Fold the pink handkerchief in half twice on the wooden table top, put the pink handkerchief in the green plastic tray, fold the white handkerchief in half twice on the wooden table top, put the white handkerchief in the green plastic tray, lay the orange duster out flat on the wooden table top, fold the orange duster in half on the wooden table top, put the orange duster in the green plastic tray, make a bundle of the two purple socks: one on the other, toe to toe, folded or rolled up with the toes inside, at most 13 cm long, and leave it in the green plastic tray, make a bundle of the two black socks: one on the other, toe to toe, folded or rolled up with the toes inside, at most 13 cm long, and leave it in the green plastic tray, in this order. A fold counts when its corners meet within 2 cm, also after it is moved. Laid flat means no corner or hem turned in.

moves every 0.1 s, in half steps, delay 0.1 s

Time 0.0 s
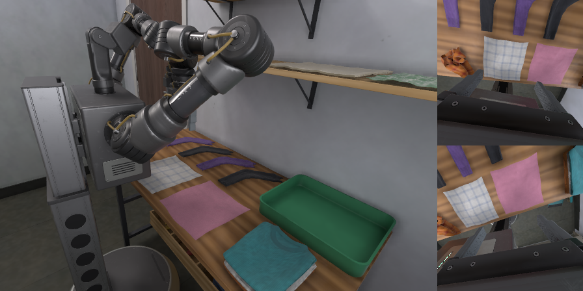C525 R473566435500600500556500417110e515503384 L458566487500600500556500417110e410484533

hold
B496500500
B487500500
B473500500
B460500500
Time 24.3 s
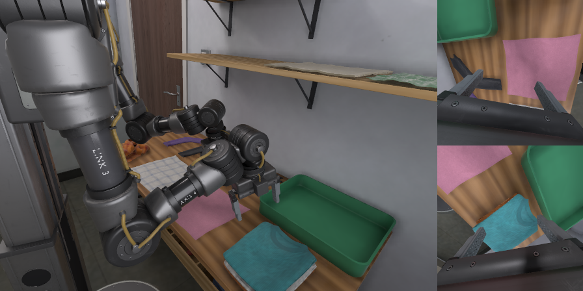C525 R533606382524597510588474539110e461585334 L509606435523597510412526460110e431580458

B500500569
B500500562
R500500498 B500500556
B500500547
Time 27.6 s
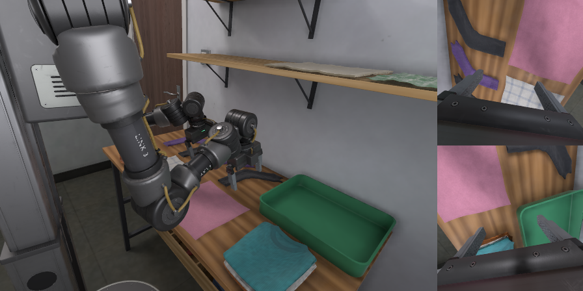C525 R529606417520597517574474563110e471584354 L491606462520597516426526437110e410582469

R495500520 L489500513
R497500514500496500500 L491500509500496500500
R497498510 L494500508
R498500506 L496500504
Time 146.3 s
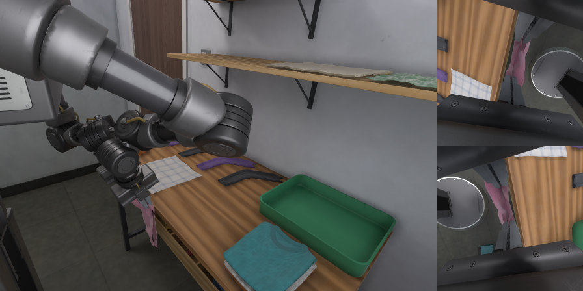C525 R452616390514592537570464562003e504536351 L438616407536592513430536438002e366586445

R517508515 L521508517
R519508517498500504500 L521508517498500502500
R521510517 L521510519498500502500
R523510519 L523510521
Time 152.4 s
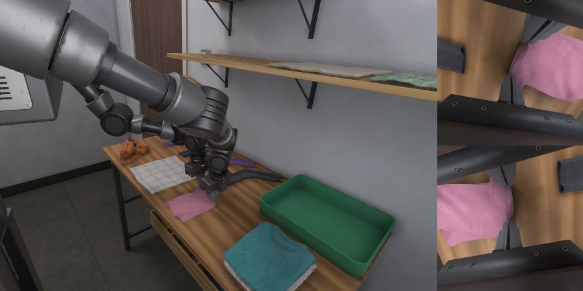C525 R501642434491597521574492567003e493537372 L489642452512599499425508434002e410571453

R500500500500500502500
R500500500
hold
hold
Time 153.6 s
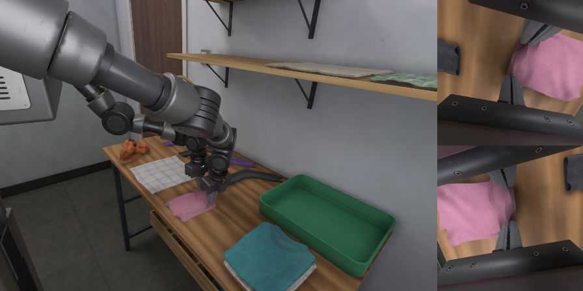C525 R500643433488598518575497567003e489538375 L488643451508600495425503434002e412569453

R493510490 L491512491
R489504485 L485508489
R485504483 L483506489
R485504485 L483506489
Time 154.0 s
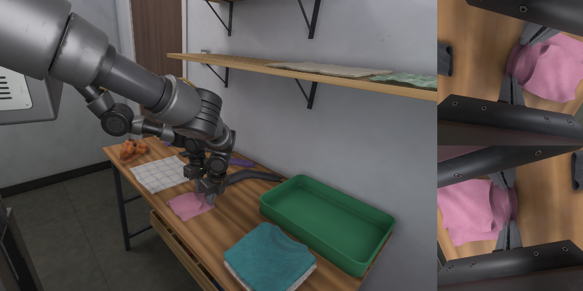C525 R498645432488598517575498566003e490539374 L487645449508600494425502434002e411571452

R489504487 L485508491
R489504487 L485508491
R489504487 L484506493
R491504487 L486506493
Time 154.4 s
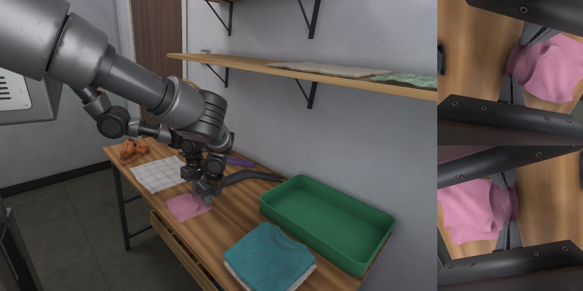C525 R496645429488598517575498566003e493539370 L484645447508600494425502434002e408573451

R491504489 L486506493
R493504492 L488506495
R496504494
hold
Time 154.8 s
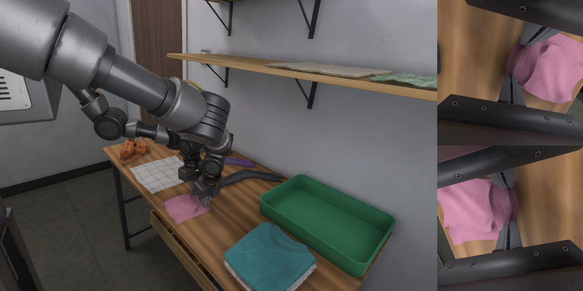C525 R494645428488598517575498566003e494539368 L483645445508600494425502434002e406574450

hold
R500500496498500500511 L498500502502500502512
R500494498498500500524 L500494502502498502525
R502488498 L500490502
R502482502500500498520 L500486502502500500531
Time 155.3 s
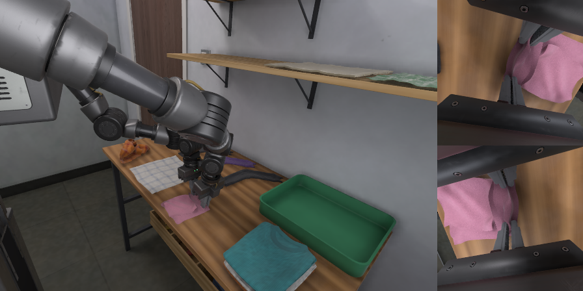C525 R494644427488598517575498566021e495538367 L482644445508600495425502434010e406574449

R502478500500500496500 L498480502504500496500
R500476500498500494510e516478495 L496476502508500495513
R500474496499500492500e518476495 L494474502510500493500
R500474496499500490505 L492472503512500493506
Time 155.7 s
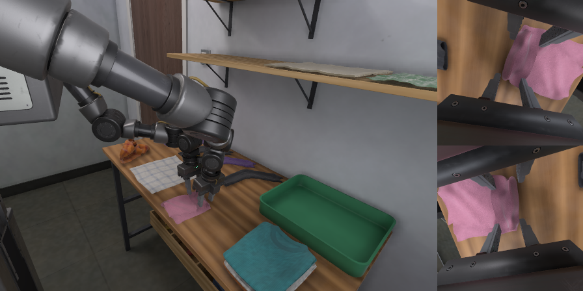C525 R494641427490598516575497566044e497536366 L482641445510600498425506434045e404575448

R502476494499500492500 L488476503510500493500
R500480494498500494500 L488478501510500493500
R501484492498500494500 L484480501510500495500
R501486492498500496497 L480480501510498495503
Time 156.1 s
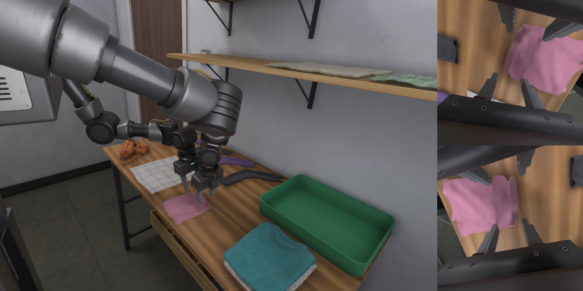C525 R494636426496599515574493566049e500532365 L480636446515599506426515435051e398578449

R499486490498500496500 L478480497508498493500
R499486490 L474482496508500493500
R497488490498502498500 L470484496508500495500
R499488490498502498497 L466486494508500495503
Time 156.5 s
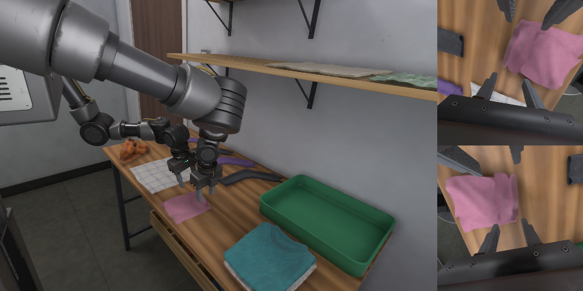C525 R494633425499599514574491566046e502530364 L476632446519597512427523435054e392580450

R497490490498500496500 L466488492508500495500
R497492488 L466488492506500494500
R495494488498500498500 L466492492506500494500
R497496488 L466494492506498494500
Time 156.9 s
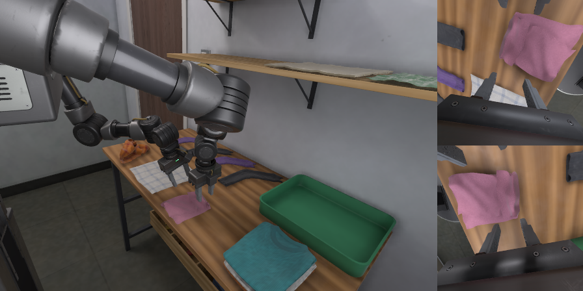C525 R494631422501599513574490566043e503529362 L469629444523596518428529437057e385582453

R497498492500500498500 L468496492506498496500
R497498492500500498497 L470496492506500496503
R497498492498500498500 L474498492
R497498490 L476498494504500498500
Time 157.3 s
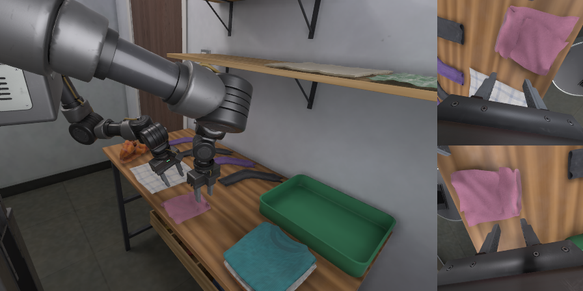C525 R493630420502599513574490566043e504529361 L462628442527594523430535438060e378582459

R497500492 L476500494504500498500
R499500492 L478500495504500496500
R498500496 L486500495
R498500498500500498500
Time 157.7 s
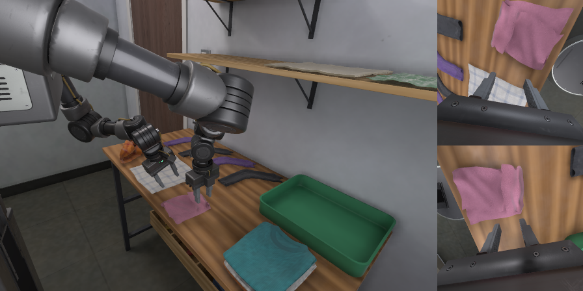C525 R493630419503599512574490566040e505529360 L458628441528593525430538439060e376582462

hold
R500500500
hold
hold
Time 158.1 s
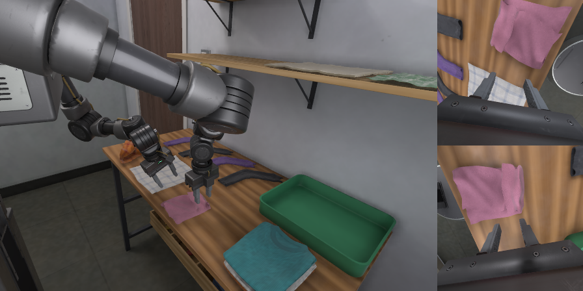C525 R492630419504599512574489566040e505529360 L457628441529592525431538439060e376582462

R492500497498500500497
R484500495498500500493
R478502493498500502500
R478502493498500502496
R475504490496500500500
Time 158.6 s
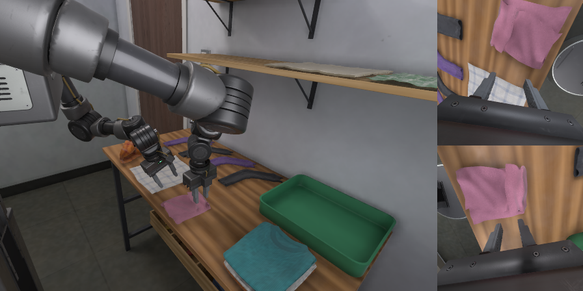C525 R490630418504599511574490566033e504529360 L457628441528592525431538439060e376582462

R473506490496500500493
R471510490494500500500
R469512490494500502494
R469516490494500502500
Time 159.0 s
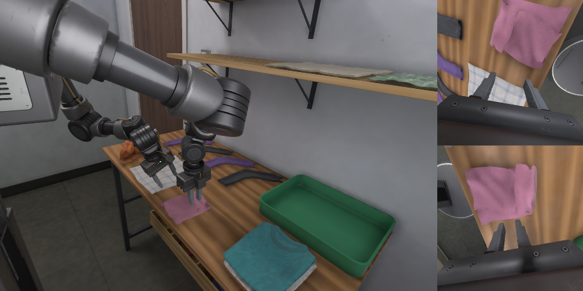C525 R485631416503600508574492566022e503531361 L457628441528592525431538439060e376582462

R471518490494500500494
R473520490494500500500
R474522492494502502500
R476524492494502502500
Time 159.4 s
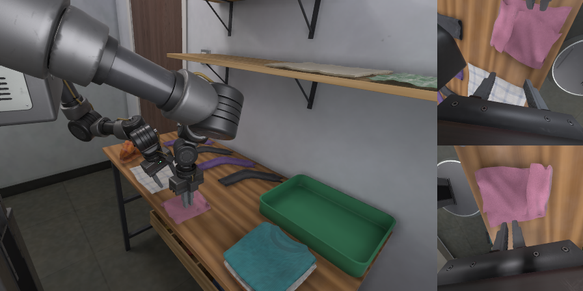C525 R478635414503600504574495567010e499535364 L457628441528592525431538439060e376582462

R478528493496500502497e485512513
R484528495498500502500e487512509
R488526497498500504500
R494524498
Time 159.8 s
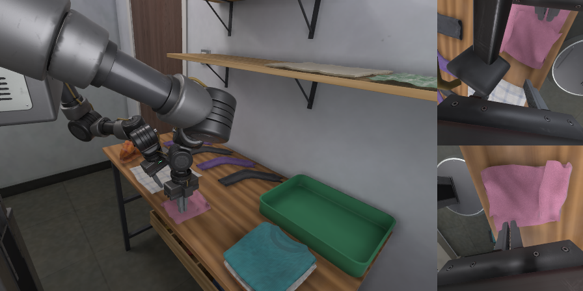C525 R475640413502600501575498566004e497537366 L457628441529592525431538439060e376582462

R498522498
R500518500
R498516500
hold
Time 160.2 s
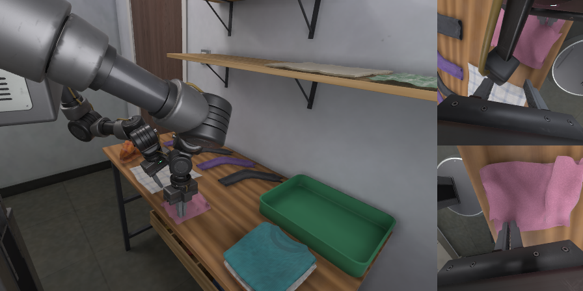C525 R474645412500600500575500566004e495540366 L457628441528592525431538439060e376582462

R500504500
hold
hold
R498502498
R494502494
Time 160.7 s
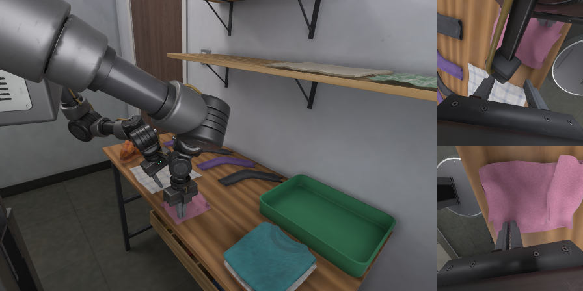C525 R474646412500600500575499566004e494541366 L457628441529592525431538439060e376582462

R491502489
R487502487
R485502485
R483502485
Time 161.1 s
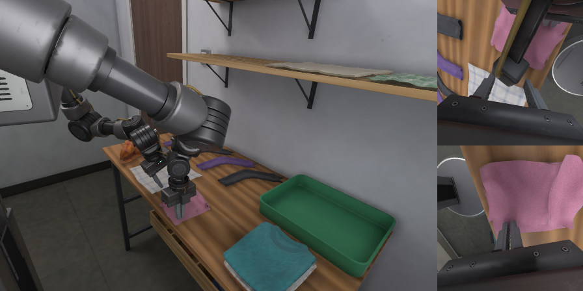C525 R472646411500600501575499566004e494541365 L457628441529592525431538439060e376582462

R485502485
R485502487
R489502487
R491502489
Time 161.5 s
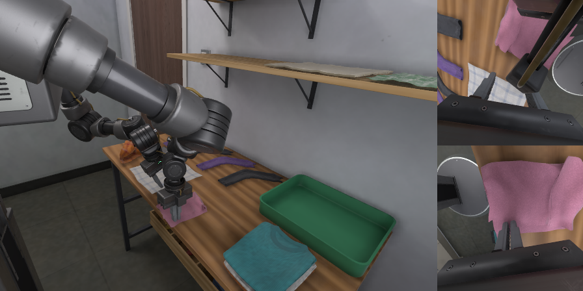C525 R469646408500600501575499566004e495542364 L457628441529592525431538439060e376582462

hold
hold
hold
R498498500 L496500494502500498500
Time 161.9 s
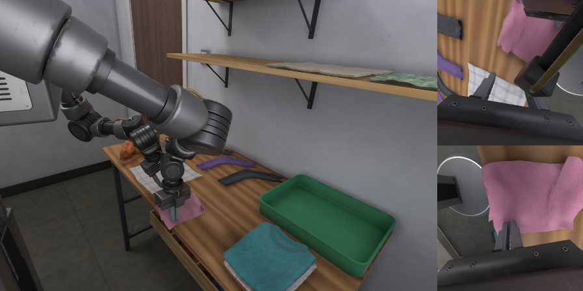C525 R468646407501600501575499566004e495542363 L457628441529592525431538439060e376582462

R500492500 L491500487504500496500
R500488500 L487500483504500494500
R502484500 L487500481505500492500
R502484500 L487500479506500492500
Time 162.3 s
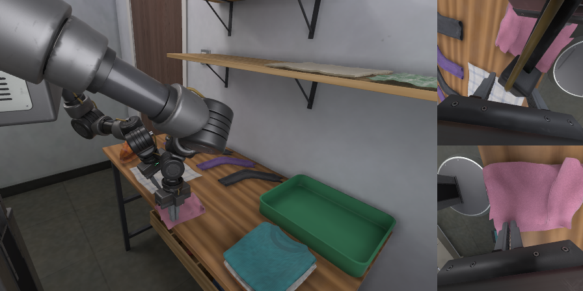C525 R468644407500600500575499566004e495542363 L455628438531591528432542440060e377580466

R504484500 L485502479506500492500
R504484498 L484504475506500492500
R504482496500500500505 L484504473506500492496
R505482492502500496500 L482504471509500491500
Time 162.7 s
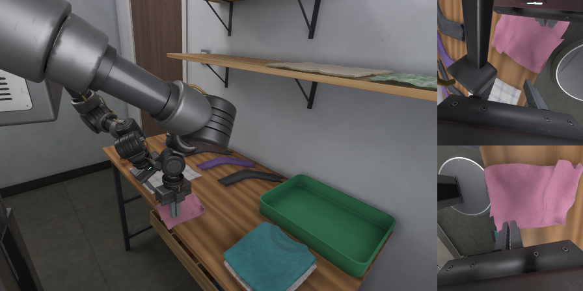C525 R469641407500600500575499566004e497540363 L452628434537587532435549442060e382577473

R509480489506500492505 L482506467511500489492
R515478481509500491500 L480510463511500489500
R524476471511500489506 L482510461511500489495
R530478464511500489500e531478458 L481514457511500489500
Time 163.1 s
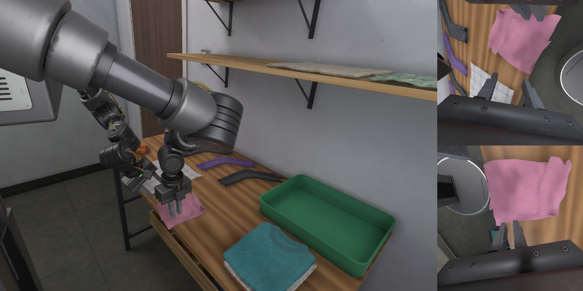C525 R471637404506600505575493566020e500538359 L449630427543582538439558446046e392573474

R533478458511500487506e531480452 L483514455511500487494
R537480456511500487500e530482446 L485518455513500487500
R535484454511500487505 L491518457513500487496
R533488458511500489500 L495518460511500487500
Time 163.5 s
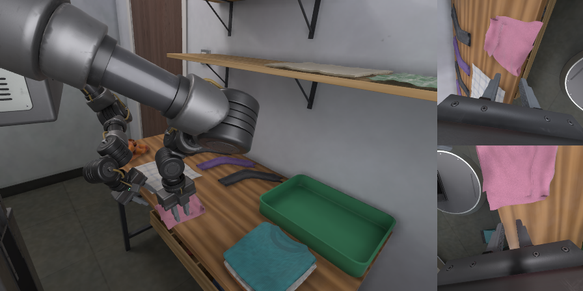C525 R478632396515598513574481565031e506534350 L446633418551574545445568451036e402572466

R529494460511500489500 L498520462511500489500
R523498461509500489500 L504524462509500491500
R517500461509500489503 L509526460506500494500
R510500463509500489500 L510528463504500496500
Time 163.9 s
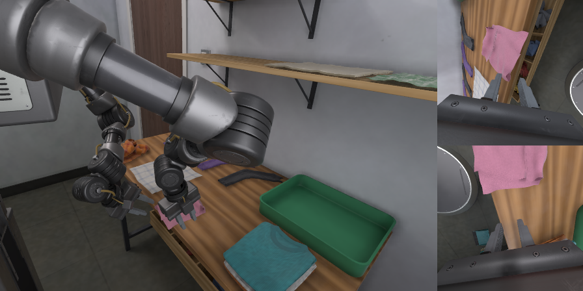C525 R483631388522596519572470563034e510533337 L446637411557566550451575456036e408572454

R506500464509500489500 L510528465502500496500
R504500468509498491500 L512524469502500496500
R502500472508498493500 L512520475502500496500
R499500478506500494500 L509516483502500496500
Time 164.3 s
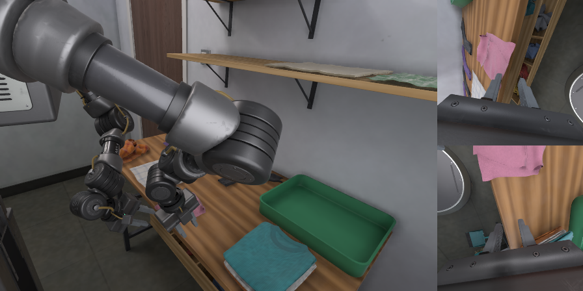C525 R485631381529592525569462562034e510534327 L448642404558563552453578458036e412572443

R499500482504500494503e496506466 L509512489
R499500488504500496500e494508468 L510508497502500500500
R501500490502500498500e494508472 L516504503
R501500492e495504482 L519502509500500500500
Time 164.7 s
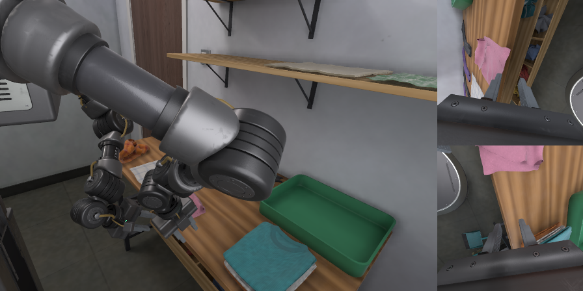C525 R485631377532591528568457560037e510535319 L450645402559561553454579460036e413571438

L519502511
R500500498 L511502509
hold
hold
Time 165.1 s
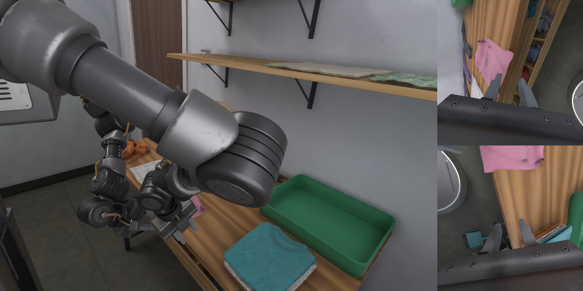C525 R485631377532591528568458560037e509536317 L454645404559561552454579459036e414570438

hold
L504500504
L508500506
L511498511
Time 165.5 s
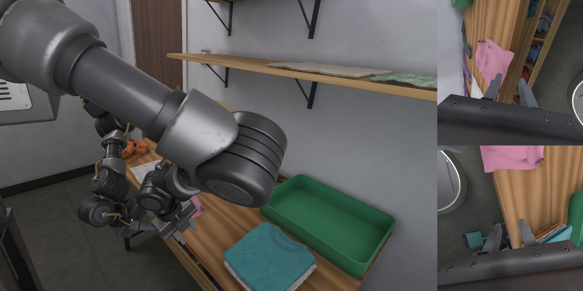C525 R485631376532591528568457560037e509536316 L454645404559561552454579459036e415570438

L513498513
L513498513
L511498511
L509498511
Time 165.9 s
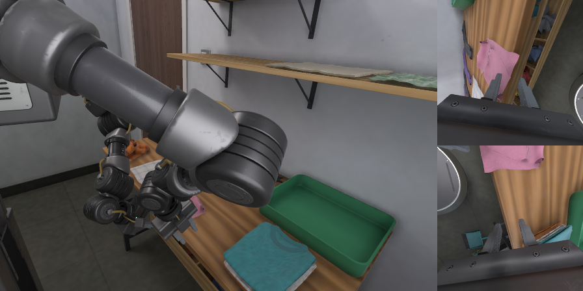C525 R485631377532591528568457560037e509536316 L457645406559561552454579459036e416569440

L509498509
hold
L502500502
hold
